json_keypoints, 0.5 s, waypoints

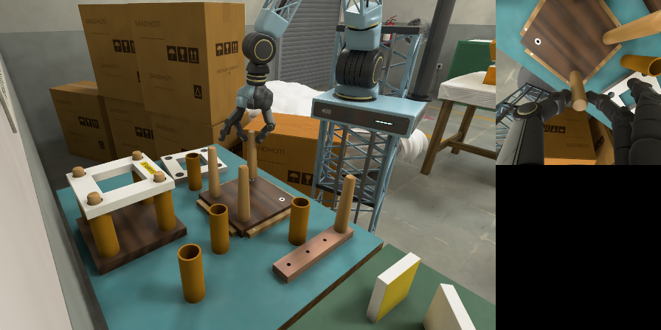R 460 -189 1082, 3 -5 -100, 42 -90 6, 22, tips 0 -24 175, 30 95 176, 0 22 178, -30 94 176. Base. Camera 1185 343 1453, -70 -53 -47, -60 80 0
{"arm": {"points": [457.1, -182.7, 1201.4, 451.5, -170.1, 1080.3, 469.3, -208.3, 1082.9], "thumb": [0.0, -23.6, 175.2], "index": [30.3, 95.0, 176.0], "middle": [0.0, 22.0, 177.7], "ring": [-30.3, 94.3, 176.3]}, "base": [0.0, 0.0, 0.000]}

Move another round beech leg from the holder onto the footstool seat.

{"arm": {"points": [463.2, -183.0, 1199.2, 466.4, -177.8, 1078.7, 454.4, -201.3, 1080.2], "thumb": [0.0, -15.6, 172.0], "index": [30.3, 94.9, 176.0], "middle": [0.0, 7.8, 173.3], "ring": [-30.3, 95.0, 176.5]}, "base": [-0.2, 0.0, 0.000]}
